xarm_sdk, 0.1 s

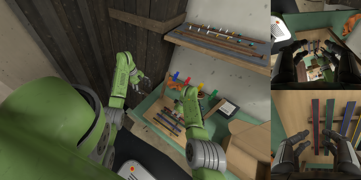R 583 35 64, 5 0 -100, -99 10 -5, 34, tips 18 -25 146, 18 25 147, -18 25 147, -18 -25 147. L 520 295 221, 25 -40 -88, 95 -8 31, 45, tips 18 31 147, 18 -31 147, -18 -31 147, -18 31 147. Base. Camera 103 42 778, 51 40 -76, 61 -79 -1
right.set_servo_cartesian([583.2, 34.9, 64.2, -176.9, 0.2, -95.7])
right.set_gripper_position(228)
right.move_thumb(18.4, -25.3, 146.4)
right.move_index(18.4, 24.5, 146.8)
right.move_middle(-18.4, 24.8, 146.8)
right.move_ring(-18.4, -24.6, 146.8)
left.set_servo_cartesian([520.2, 295.3, 221.1, 160.9, 20.9, 78.2])
left.set_gripper_position(306)
left.move_thumb(18.4, 30.7, 146.6)
left.move_index(18.4, -30.8, 146.5)
left.move_middle(-18.4, -30.7, 146.5)
left.move_ring(-18.4, 30.8, 146.5)
base.move(0.0, 0.0, 0.0)

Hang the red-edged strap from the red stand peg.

right.set_servo_cartesian([583.8, 37.2, 64.0, -176.9, 0.1, -95.7])
right.set_gripper_position(232)
right.move_thumb(18.4, -25.2, 146.4)
right.move_index(18.4, 24.9, 146.9)
right.move_middle(-18.4, 25.2, 146.9)
right.move_ring(-18.4, -24.9, 146.9)
left.set_gripper_position(308)
left.move_thumb(18.4, 30.6, 147.0)
left.move_index(18.4, -31.1, 145.8)
left.move_middle(-18.4, -31.1, 145.8)
left.move_ring(-18.4, 31.1, 145.8)
base.move(-0.1, 0.0, 0.0)
